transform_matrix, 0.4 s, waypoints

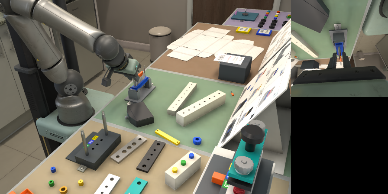R 310 68 99, 1 62 -79, -100 1 0, 18. Camera 824 -751 623, -42 73 -54, 88 46 -6
matrix: -0.005 -1.000 0.010 0.310 -0.786 0.011 0.618 0.068 -0.618 -0.005 -0.786 0.099; gripper: 0.018

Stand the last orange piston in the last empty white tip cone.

matrix: 0.062 -0.998 -0.011 0.324 -0.832 -0.058 0.552 0.093 -0.551 -0.026 -0.834 0.153
